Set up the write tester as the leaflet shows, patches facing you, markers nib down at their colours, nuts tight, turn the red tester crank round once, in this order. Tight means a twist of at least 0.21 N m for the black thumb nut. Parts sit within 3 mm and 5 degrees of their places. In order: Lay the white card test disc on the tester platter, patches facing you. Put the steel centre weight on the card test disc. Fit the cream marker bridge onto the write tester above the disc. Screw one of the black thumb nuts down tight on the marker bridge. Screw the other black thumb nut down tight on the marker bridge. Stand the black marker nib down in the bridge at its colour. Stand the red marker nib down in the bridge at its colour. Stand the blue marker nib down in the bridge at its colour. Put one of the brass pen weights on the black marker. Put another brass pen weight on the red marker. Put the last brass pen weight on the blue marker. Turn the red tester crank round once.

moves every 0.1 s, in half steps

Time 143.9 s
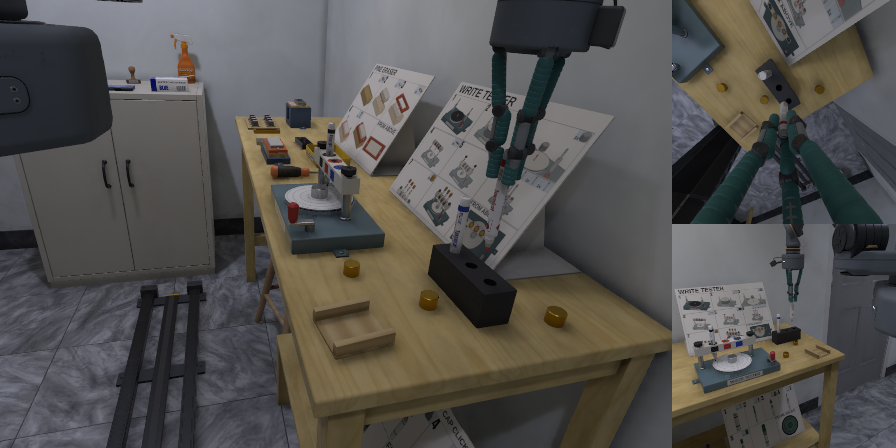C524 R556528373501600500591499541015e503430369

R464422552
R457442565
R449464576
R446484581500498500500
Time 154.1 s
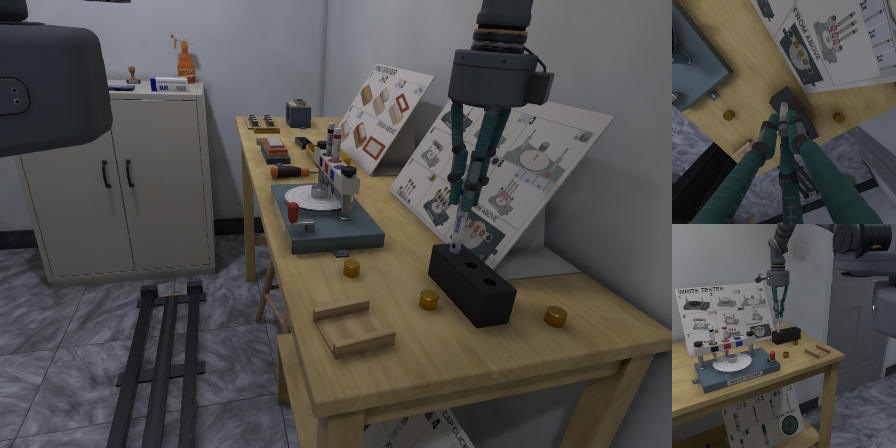C524 R552545390501600501591499541015e503439380

R486444520
R463456554
R444462579
R439464586498500500500e444484549
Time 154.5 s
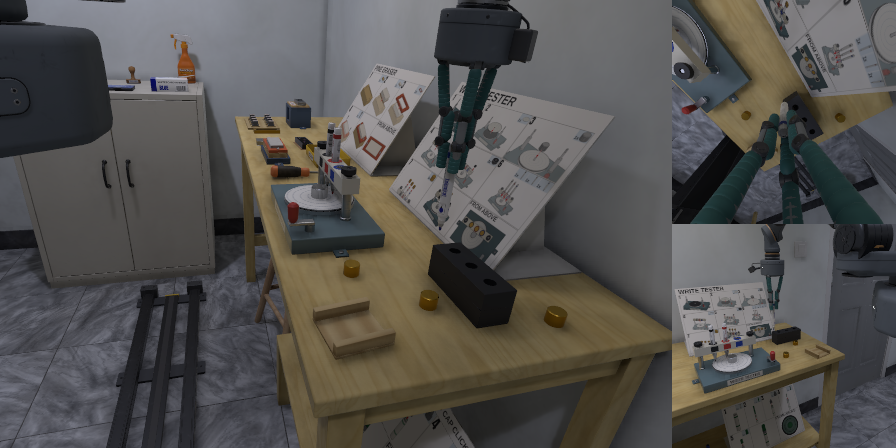C524 R546534400500600501591499541015e496432384

R439464584
R440464580500502500500
R439464576
R435464575500502502500
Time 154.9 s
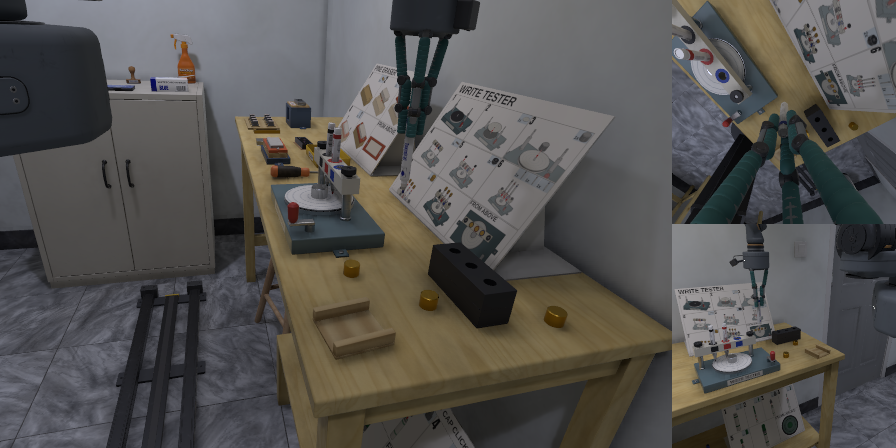C524 R532526418501600501591499540015e483428394

R427468574
R424476571
R420490568500502500500
R422506567
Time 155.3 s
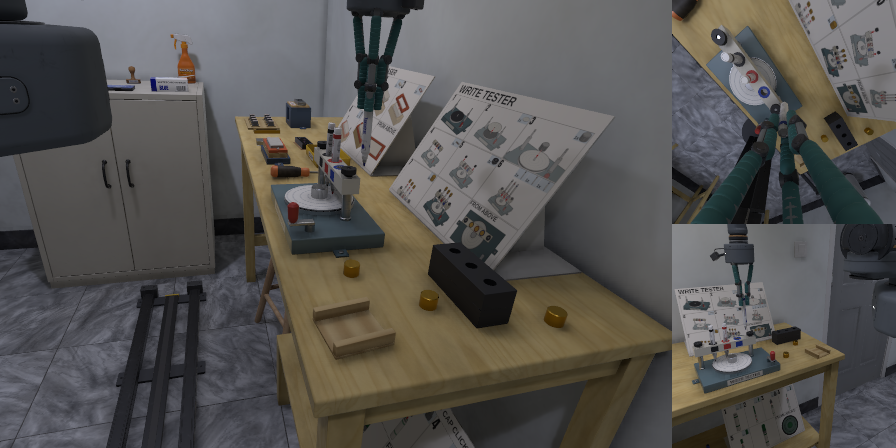C524 R515521434501600500592499539015e471425401

R439514552
R473508525
hold
hold
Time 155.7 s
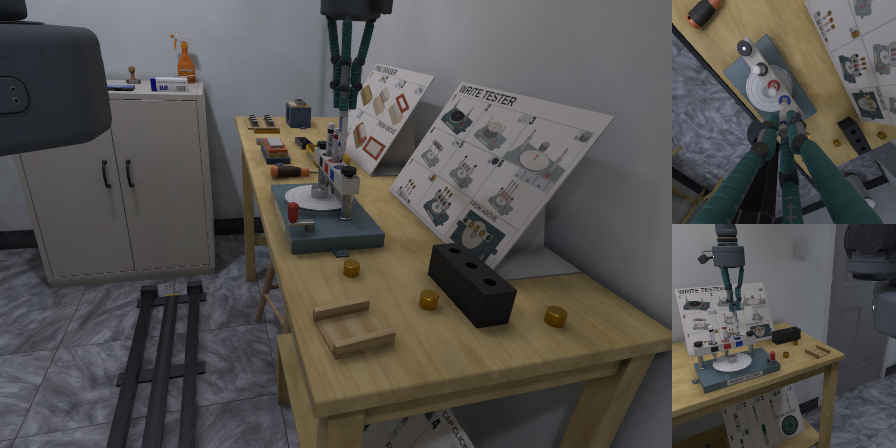C524 R507523442501600500592499539015e466425405

hold
hold
hold
R500500500
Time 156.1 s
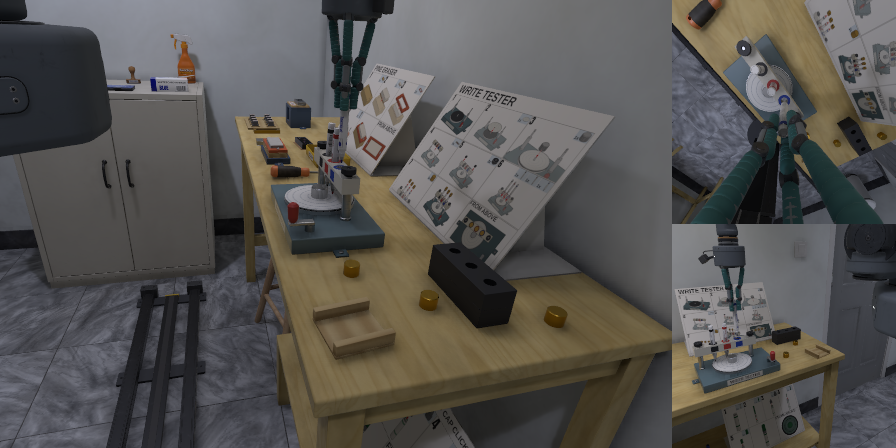C524 R507523441500600501592499539015e467425405

R500500500
hold
hold
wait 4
R493518503497500493500
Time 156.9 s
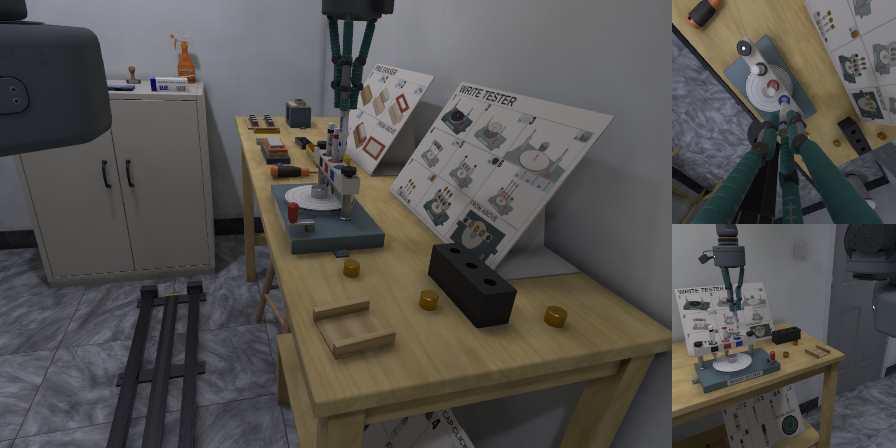C524 R507523441500600501592499539015e466425405

R489536506494500489500
R493534505496500491500
R500524502499500496500
R505516497
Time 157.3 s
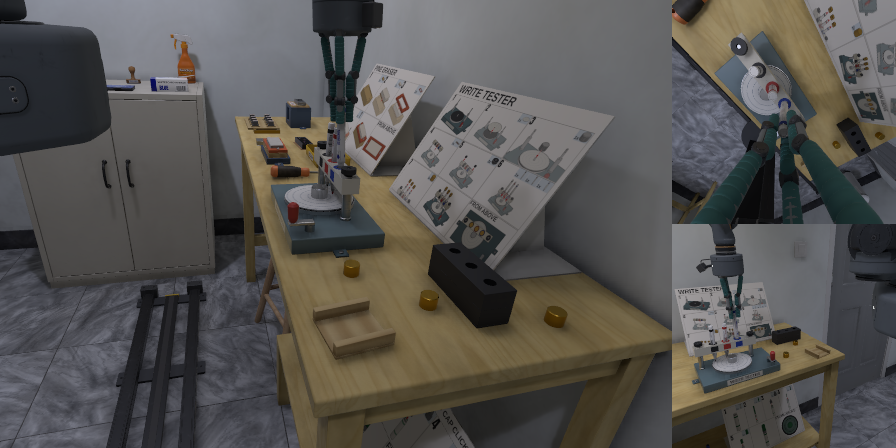C524 R506529443506600498592495539015e464428408

R503512496
R500508500
R498506502
R495502503
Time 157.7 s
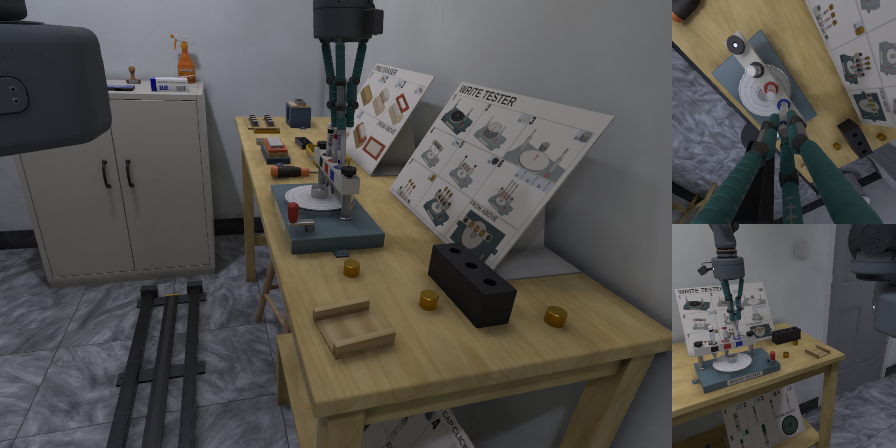C524 R506531442506600498592495539015e464429408

R493502505
R493500505
R493500505
R498502502
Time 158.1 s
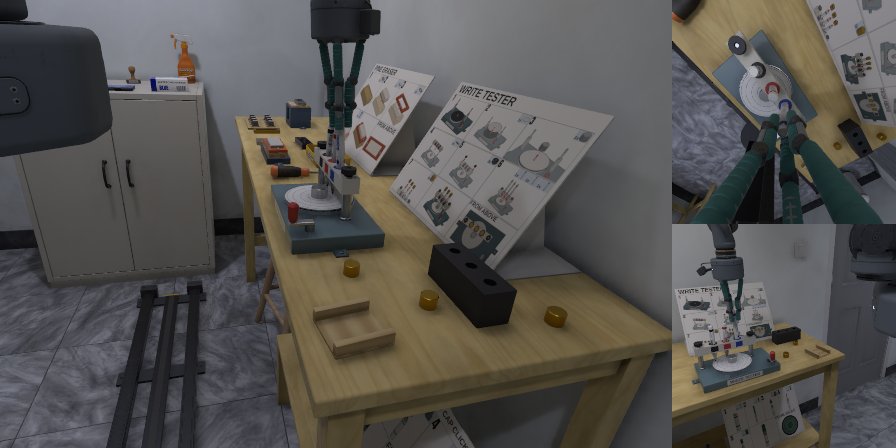C524 R506531443507600497592495539015e463429408

R502506498
hold
hold
hold
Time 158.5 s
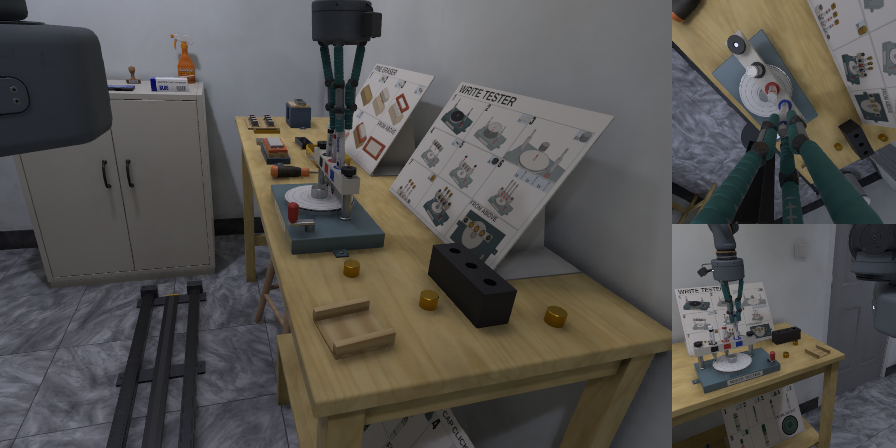C524 R506532442506600498592495539015e464429408

R507510497505500507500
R511524496508500514500
R511542496506500511500
R506552499
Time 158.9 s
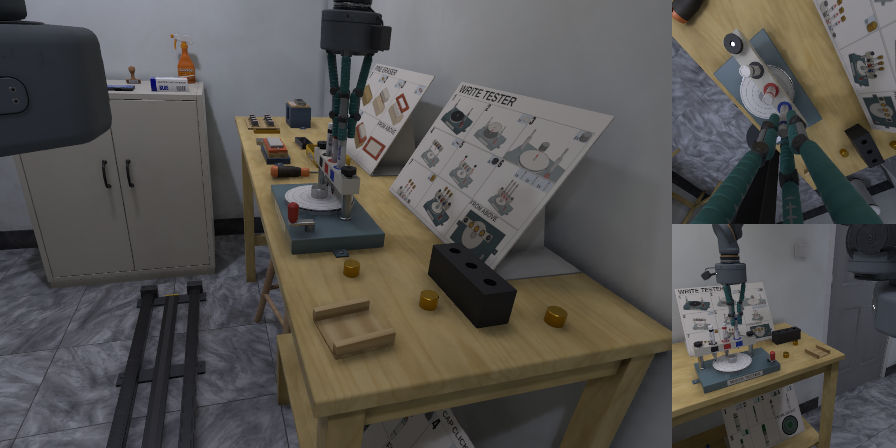C524 R508537442499600501592500539015e470433408

R500540500
R498520502
hold
hold
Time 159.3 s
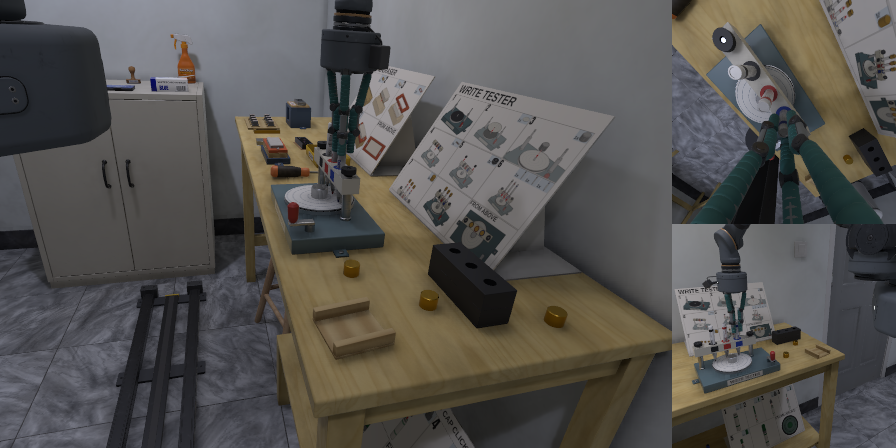C524 R508543442500600501592500539015e471436409

R500502500500500500512
hold
hold
hold
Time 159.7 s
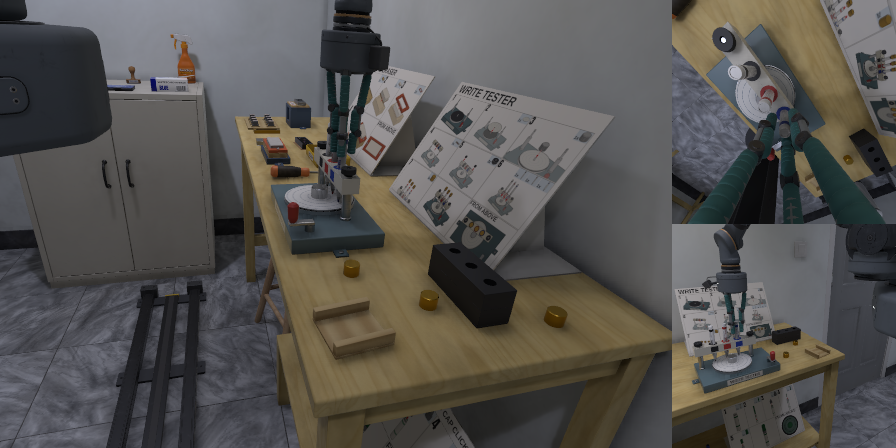C524 R507543442500600501592500539026e471436409

R500492500
R500452500
R501414494500500500514
R505422464
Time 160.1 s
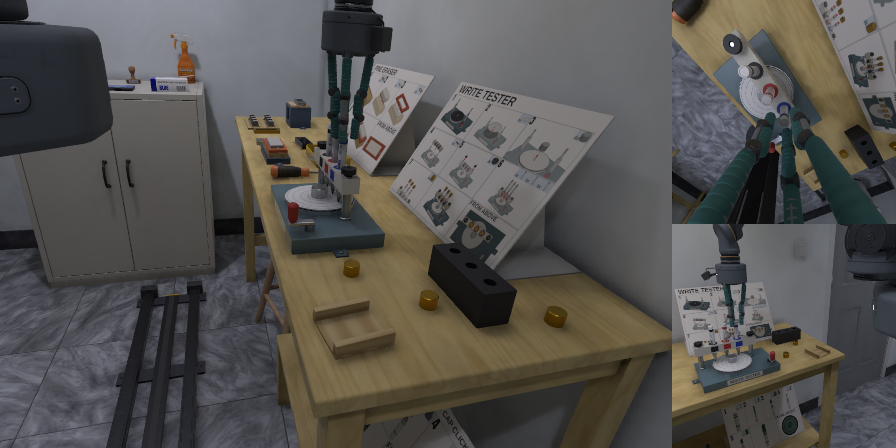C524 R508533441500600502592499539027e469430406

R507454430
R511480408500502502500
R510498404e499480449
R509518406
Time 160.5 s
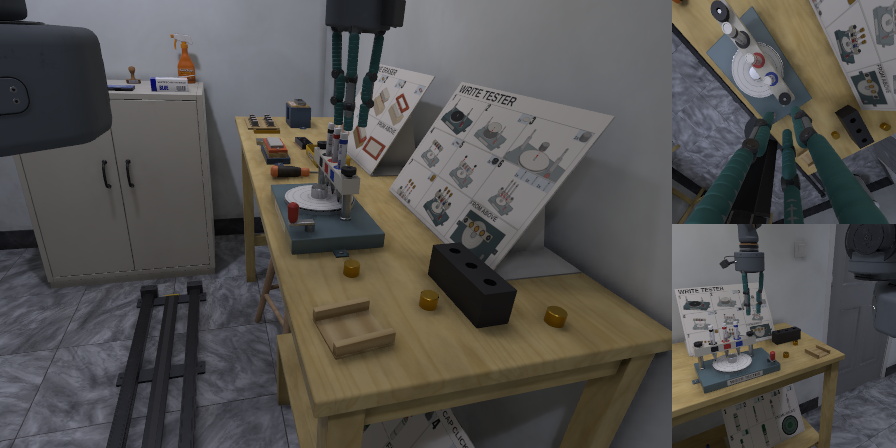C524 R510527423500600502592499538036e467422395

R510534412
R509556428498502500500
R507574442
R505584452
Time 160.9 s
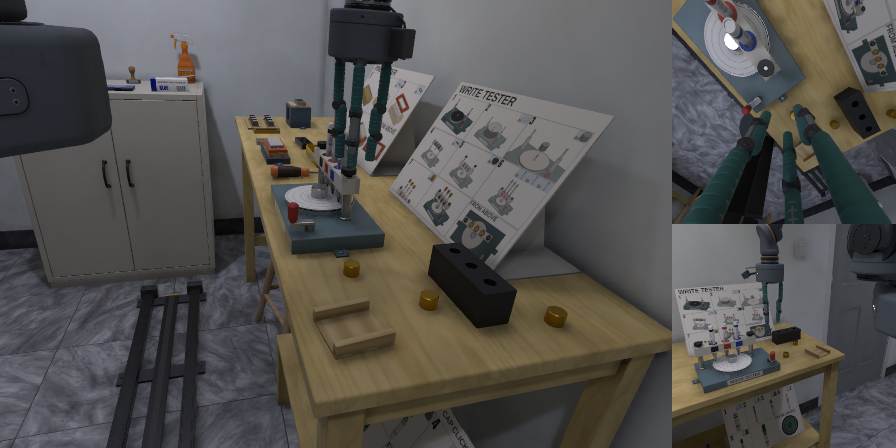C524 R512539407500600502593500537041e472425389

R506586458
R505586460498502500500
R505586460
R505588460498502498500
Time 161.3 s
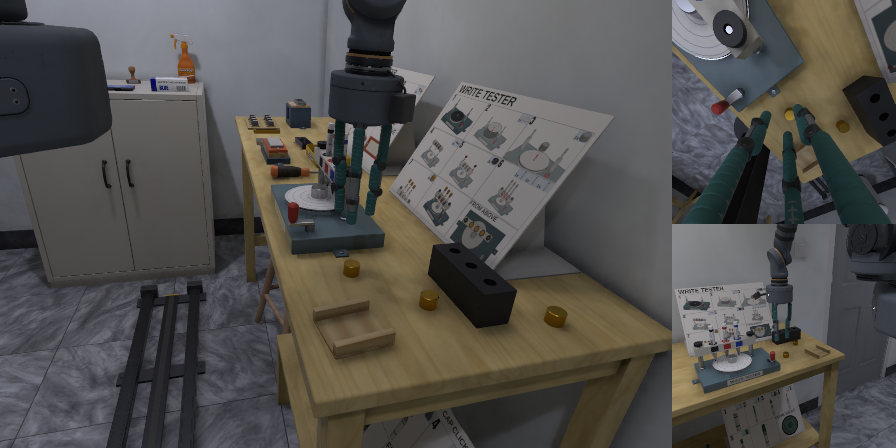C524 R513559398499600501593501537041e481436387

R505580462
R502548476
hold
hold
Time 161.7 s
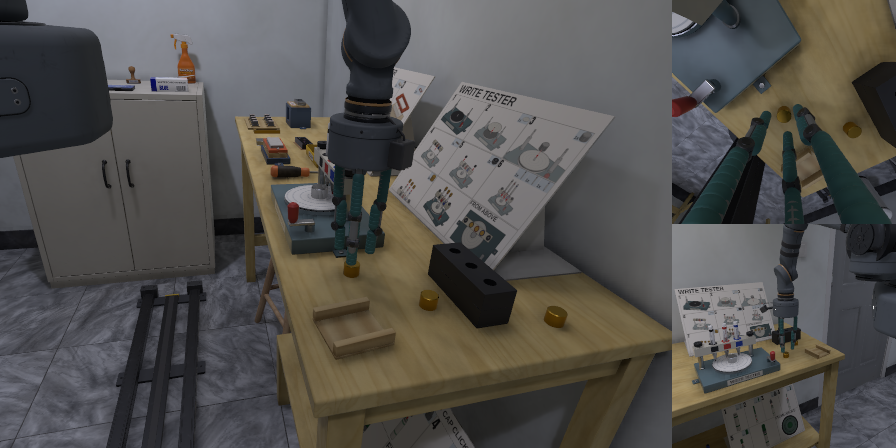C524 R514570392500600500593500536041e486444385

hold
R500526500
R500550498
R500540498e506536501
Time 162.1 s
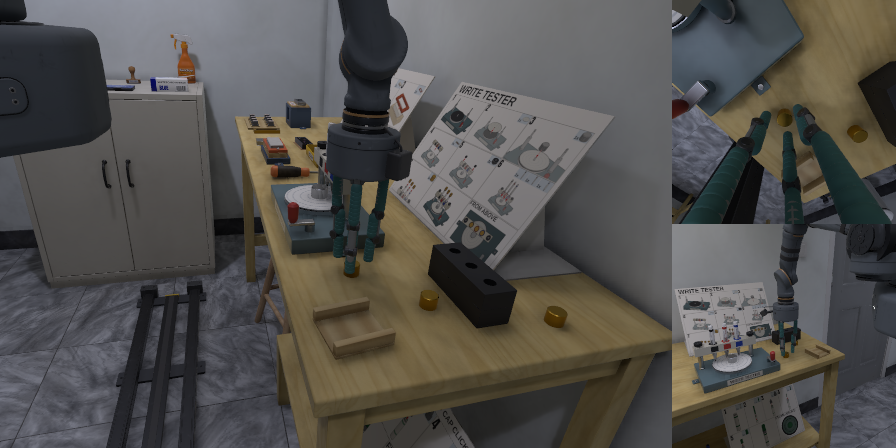C524 R513575392500600500593500536041e488449385

R500516500
hold
hold
hold
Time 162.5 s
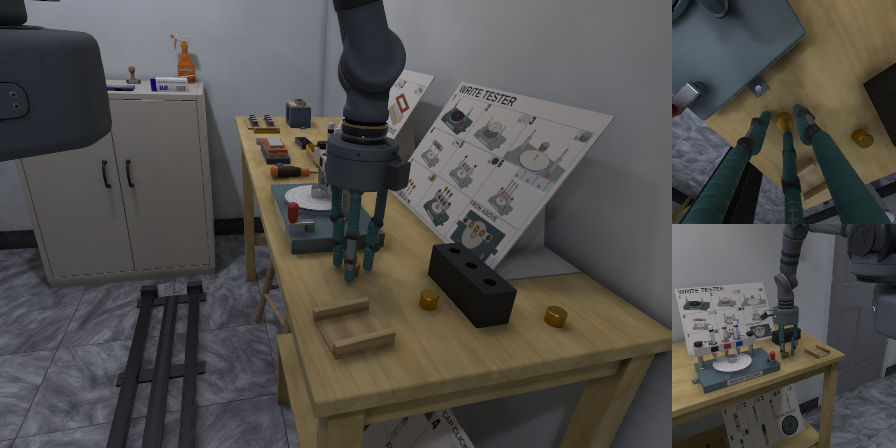C524 R513577392500600500593500536041e488451385

R500500500500500500479
hold
hold
hold
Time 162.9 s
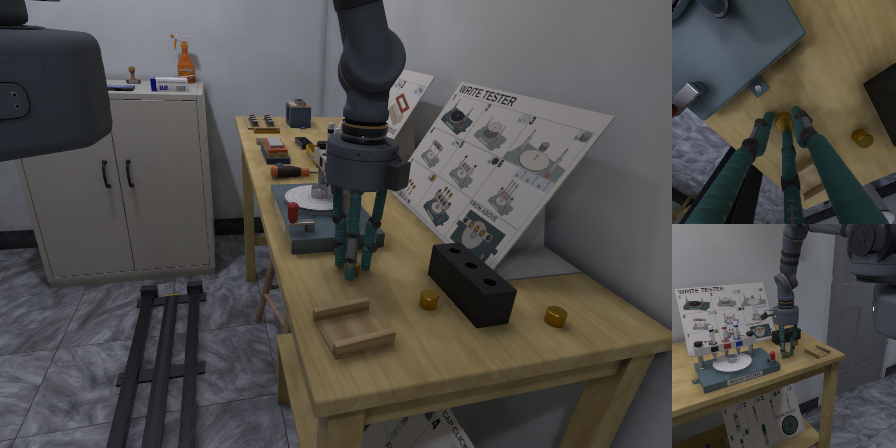C524 R513577392500600500593500536029e488451385

hold
hold
hold
R500488500500500500493
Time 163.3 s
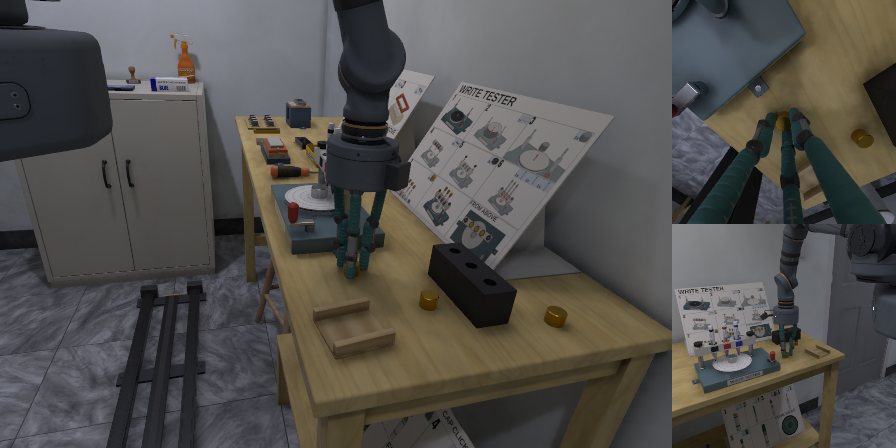C524 R513577392500600500593500536025e488450385

R499470504
R494444521
R490422541
R488412553500500502504
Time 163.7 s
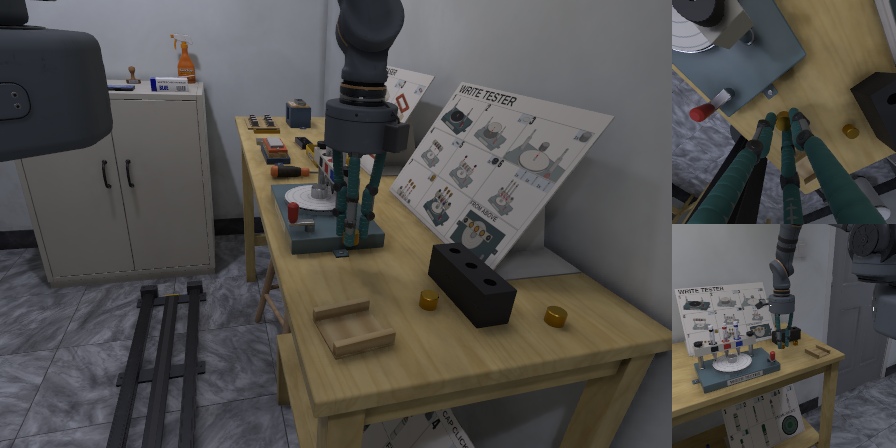C524 R512563398501600501593499536025e482441387

R490412553500502502500
R490414551
R488414551
R487416557
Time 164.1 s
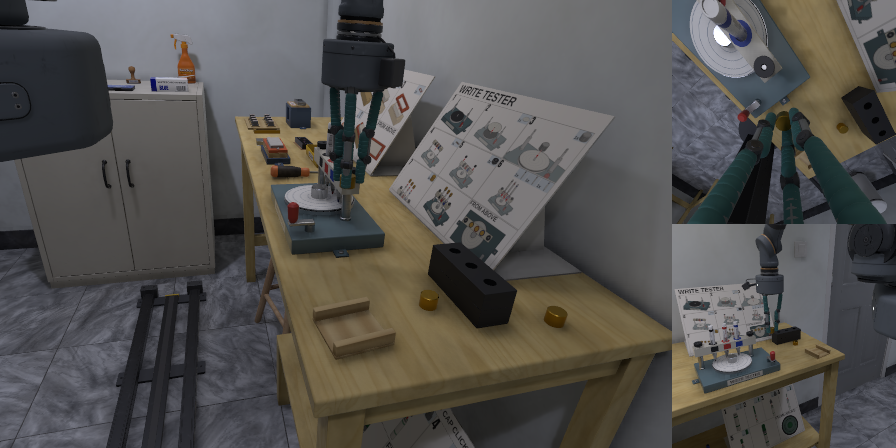C524 R509544410500600501593499536025e473429391

R488420563500502500500
R488434573
R485448583
R483466590
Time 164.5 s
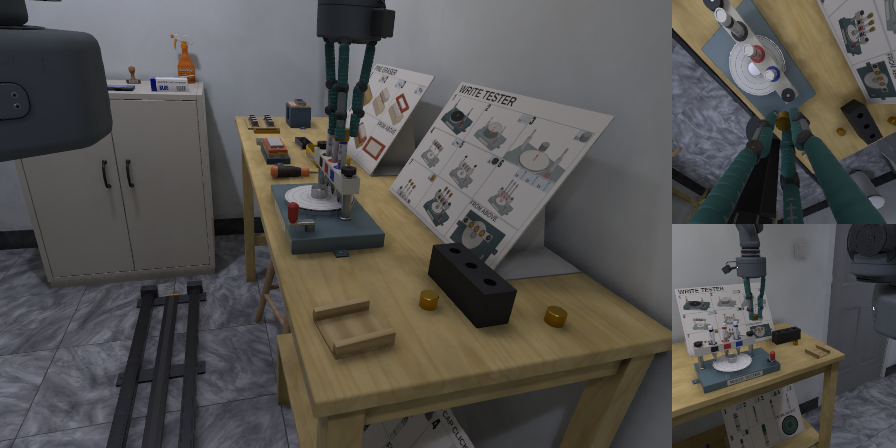C524 R506530427500600500594499535025e466423397

R482482596
R481494600
R481498602502502500500
R481500600
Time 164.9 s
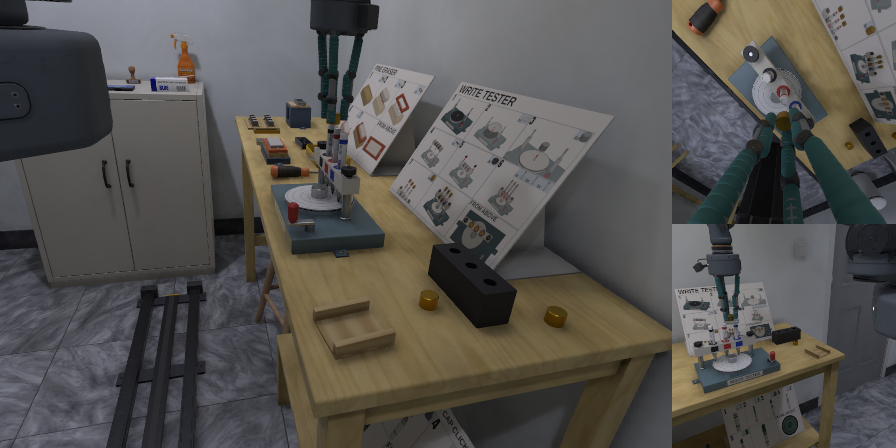C524 R502529449500600500594500534025e465429409

R480500594
R489500557
hold
hold
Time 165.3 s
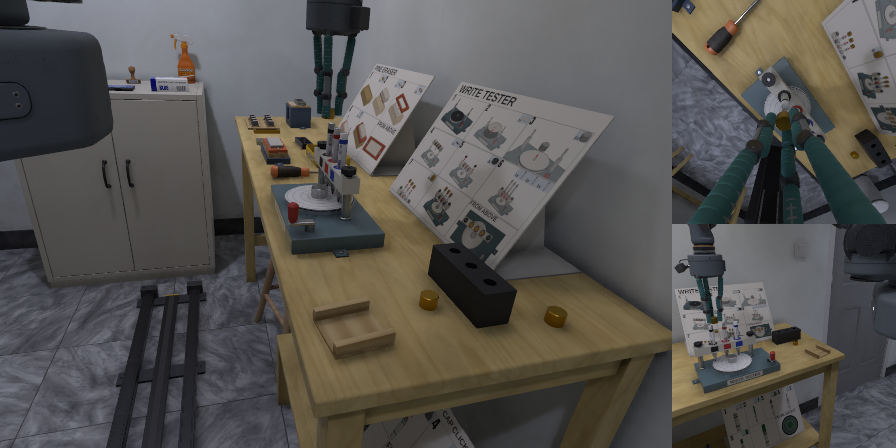C524 R500529459500600500594500534025e465434416

hold
hold
hold
hold
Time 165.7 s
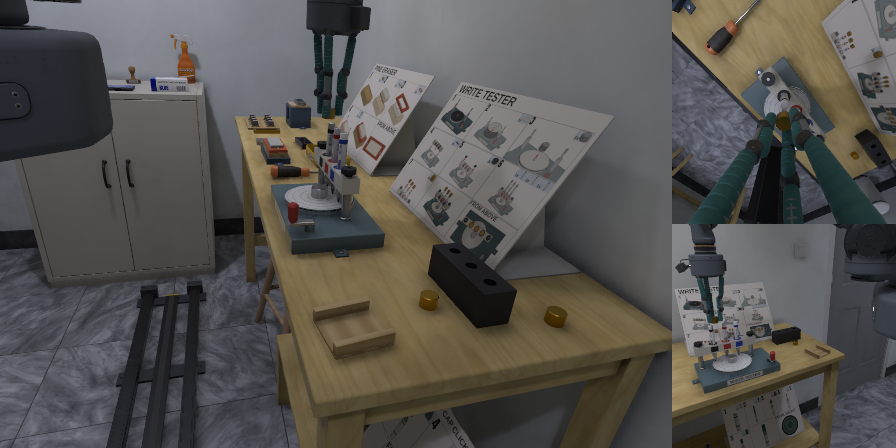C524 R500529459500600501594500534025e465434416

R500500500
hold
hold
R505506517496500491500
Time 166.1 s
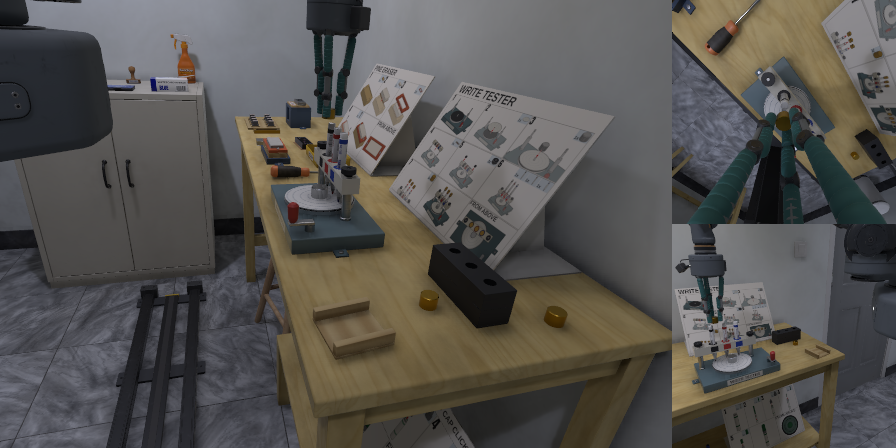C524 R500529459501600500594499534025e465434416

R511514530491500484500
R506516523
R502512509
R502506498
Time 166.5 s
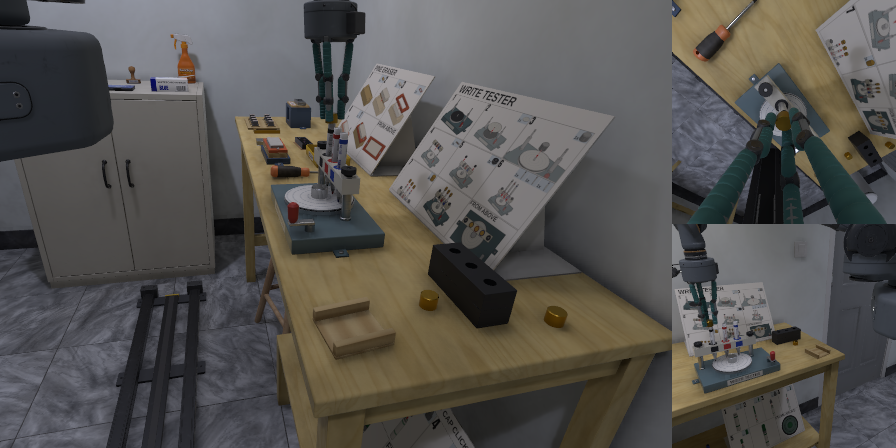C524 R501532464507600496594495534025e464438420

hold
R502502498
R506502499
R504504499
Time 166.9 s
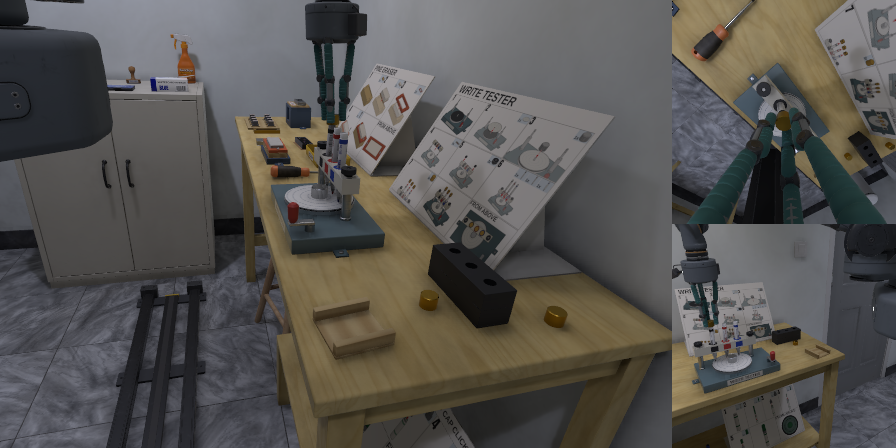C524 R502532463507600497594495534025e464439420

R500504500
hold
hold
hold
hold
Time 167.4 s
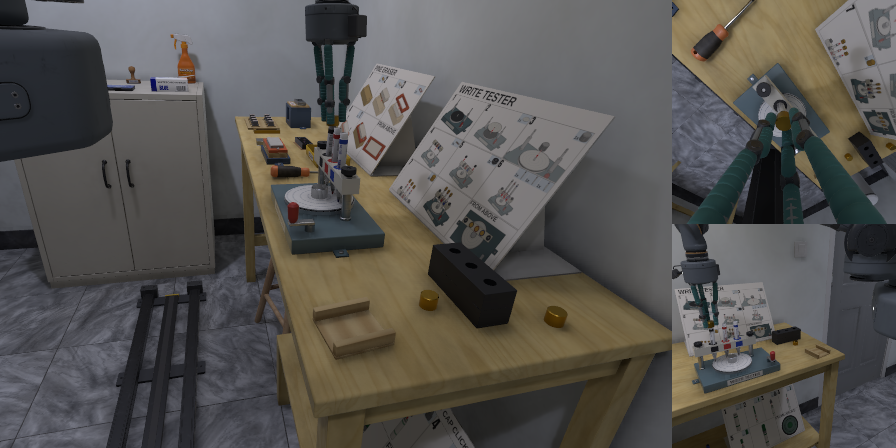C524 R502533463507600497594495534025e464439420

hold
hold
R498504500505500507500
R496508501508500514500
R498508500
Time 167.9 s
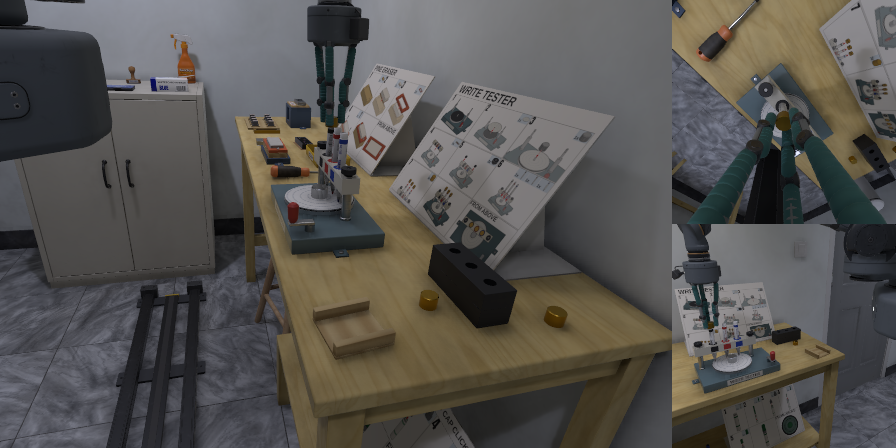C524 R501534463502600500594498534025e466439419

R496506499501500504500
R496506499
R498504500500500500511
hold
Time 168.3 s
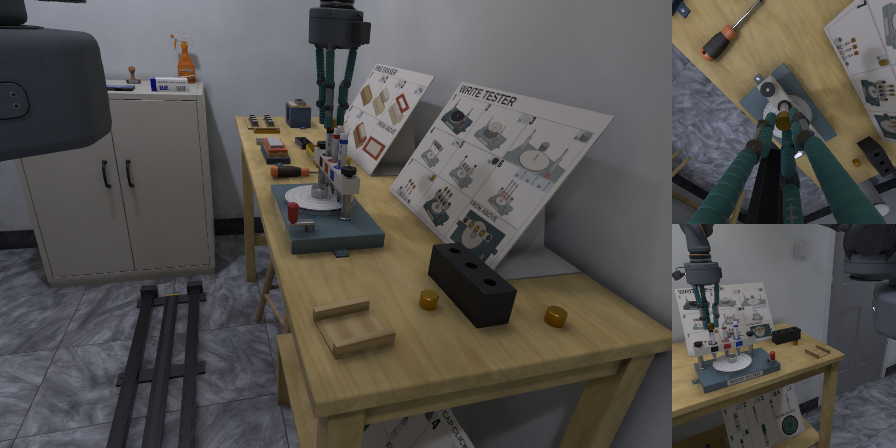C524 R501535463501600500594499534026e467439419

hold
hold
R500496500
R500472500
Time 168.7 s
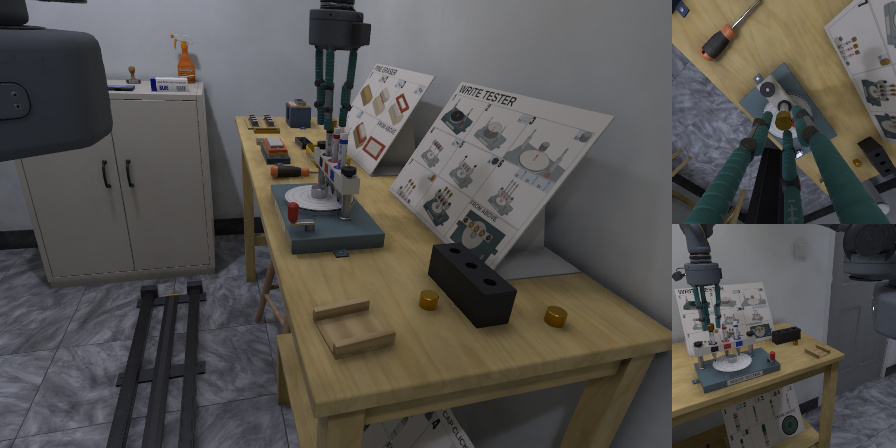C524 R501535463500600500594500534036e467439419

R503450494500498500505
R518464461500490500500
R533488423500480500500
R540500406500474502500
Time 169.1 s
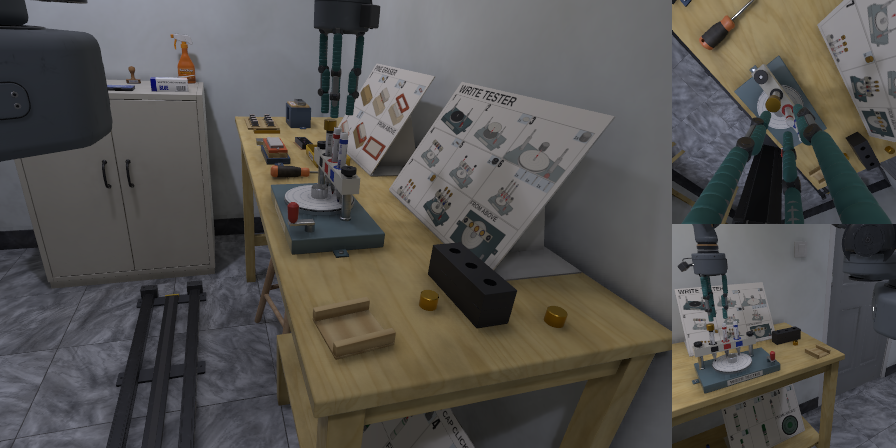C524 R505528454501600500591499541041e468432413

R542500404500474502500e516474448
R542500406500474500500
R538500407500474500500
R540502406498474500500
